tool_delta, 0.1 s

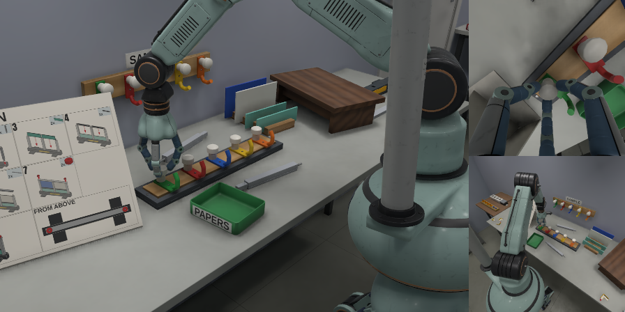R -162 591 1044, 1 100 0, 86 -1 -51, 29, tips 0 -21 147, 22 13 146, -18 11 147. Base. Camera 662, 2 47 88, 100 -4 0

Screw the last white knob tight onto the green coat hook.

R500500501500501546484t500505498i491495497m507495496 B500500500
